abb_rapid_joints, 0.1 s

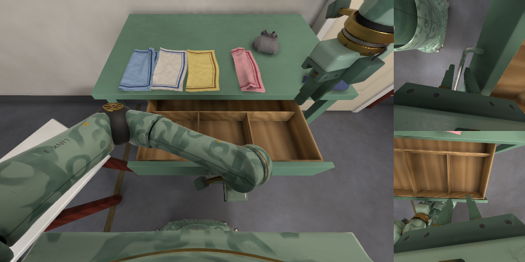R joints 133 59 -102 123 -110 112 11, 447 -252 933, 0 -1 -100, 27 -96 0, 32. L joints 79 -6 -98 109 98 -118 65, 305 -93 704, 6 -1 -100, 100 0 6, 24. Torso joints 173. Base. Head 0 60. Camera 212 0 1187, 50 0 -87, 0 -100 0
T_ROB_R: MoveAbsJ [132.7,59.1,-101.6,123.5,-110.1,112.5,11.0], vmax, fine, tool0;
T_ROB_R: g_MoveTo 31.7;
T_ROB_L: MoveAbsJ [78.8,-5.8,-97.7,108.9,98.4,-117.6,64.5], vmax, fine, tool0;
T_ROB_L: g_MoveTo 23.8;
Set_torso [172.9];
Set_base [0.0,0.0,0.0];
Set_head [0.1,60.0];

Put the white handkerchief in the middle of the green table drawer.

T_ROB_L: MoveAbsJ [79.0,-5.6,-97.6,109.1,98.6,-117.6,64.5], vmax, fine, tool0;
T_ROB_L: g_MoveTo 19.8;
Set_base [0.1,0.0,0.0];
